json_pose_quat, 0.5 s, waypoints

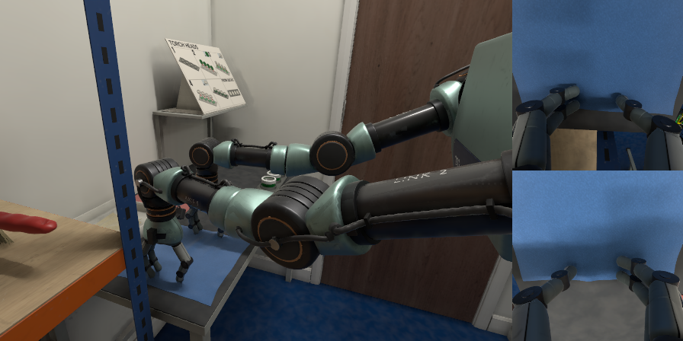R 662 -114 775, 1 0 -100, 100 8 1, 55, tips 0 -38 146, 12 34 147, -12 34 147. L 648 78 774, 1 1 -100, -100 -8 -1, 50, tips 0 34 145, 12 -33 146, -12 -33 147. Base. Camera 261 469 1216, 38 -86 -34, -91 -41 3
{"right": {"position": [0.662, -0.114, 0.775], "rotation": [0.003, 0.677, 0.736, 0.001], "gripper": 0.055, "thumb": [0.000, -0.038, 0.146], "index": [0.012, 0.034, 0.147], "middle": [-0.012, 0.034, 0.147]}, "left": {"position": [0.648, 0.078, 0.774], "rotation": [0.004, -0.736, 0.677, 0.000], "gripper": 0.050, "thumb": [0.000, 0.034, 0.145], "index": [0.012, -0.033, 0.146], "middle": [-0.012, -0.033, 0.147]}, "base": [0.000, 0.000, 0.000]}

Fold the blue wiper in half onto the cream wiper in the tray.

{"right": {"position": [0.663, -0.115, 0.767], "rotation": [0.007, 0.679, 0.734, 0.007], "gripper": 0.050, "thumb": [0.000, -0.034, 0.146], "index": [0.012, 0.032, 0.146], "middle": [-0.012, 0.033, 0.147]}, "left": {"position": [0.647, 0.079, 0.767], "rotation": [0.004, -0.733, 0.680, 0.004], "thumb": [0.000, 0.035, 0.145], "index": [0.012, -0.032, 0.146]}}
